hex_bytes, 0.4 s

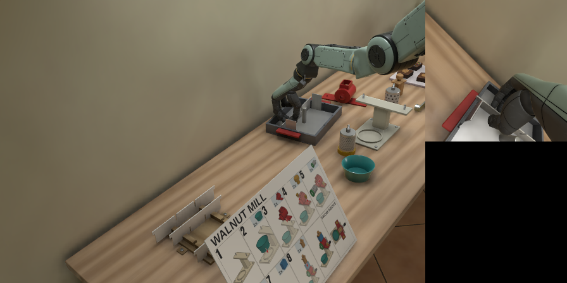R 200 806 1349, 15 98 -9, -82 17 55, 16, tips 18 37 148, 27 71 148, 6 72 149, -13 49 80. Base. Camera 1692, -5 54 84, 100 9 0

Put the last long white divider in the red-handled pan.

7FF7F97D6800800800DEC8008008007FE82581A800800800800800800800800800
